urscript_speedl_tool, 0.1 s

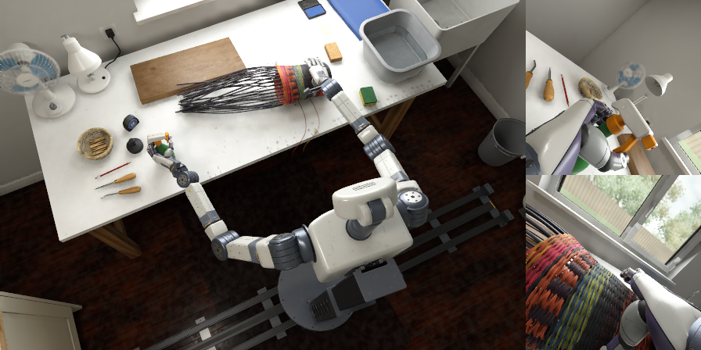R 216 1452 1129, -18 90 38, -23 -42 88, 96, tips 15 -36 106, 21 130 107, 4 130 108, -13 131 104, -31 125 83. L -446 1421 781, -13 0 99, 99 -5 13, 61, tips 15 -8 124, 21 -84 125, 4 -84 125, -12 -85 122, -28 -93 108. Base. Camera 1580, 0 92 40, 100 0 0

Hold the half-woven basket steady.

speedl(in_tool([0.000, 0.000, 0.000, 0.00, 0.00, 0.00]), a=5) # right
rq_move(0) # right
set_thumb([0.000, 0.000, 0.000]) # right
set_index([0.000, 0.000, 0.000]) # right
set_middle([0.000, 0.000, 0.000]) # right
set_ring([0.000, 0.000, 0.000]) # right
set_little([0.000, 0.000, 0.000]) # right
speedl(in_tool([0.000, 0.000, 0.000, 0.00, 0.00, 0.00]), a=5) # left
rq_move(102) # left
set_thumb([0.000, 0.027, 0.000]) # left
set_index([0.000, 0.016, 0.000]) # left
set_middle([0.000, 0.016, 0.000]) # left
set_ring([0.000, 0.016, 0.000]) # left
set_little([0.000, 0.000, 0.000]) # left
set_base([0.000, 0.000, 0.00])
